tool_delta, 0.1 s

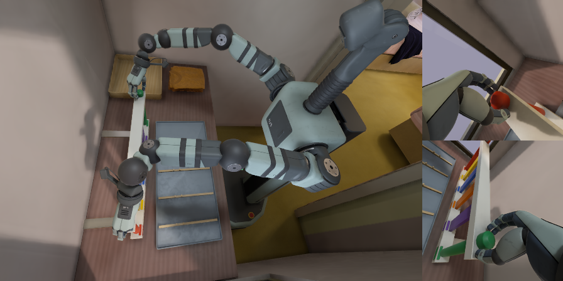R -188 671 618, 0 100 -1, -45 -1 -89, 41, tips 12 12 105, 20 66 105, 5 66 106, -8 34 55. L -133 671 93, 0 100 0, 14 0 99, 41, tips 12 -12 104, 20 -66 106, 5 -66 105, -8 -34 55. Base. Camera 1727, 16 84 51, 98 -19 0

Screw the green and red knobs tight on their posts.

R498499501500500483501t500500500i499500500m500500500r500500500 L500502499500500483501t500499500i500499500m500500500r500500499 B500500500
